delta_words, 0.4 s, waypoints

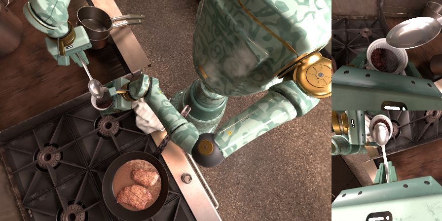R -273 616 329, 3 100 -7, -91 -1 -40, 10. L -236 756 239, -84 54 -5, -7 -1 100, 88. Camera 1907, 1 97 25, 100 -1 0

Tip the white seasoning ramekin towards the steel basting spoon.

R right 5 down 9 near 7 tipaway 7 tipleft 3 close 10 L up 1 close 12
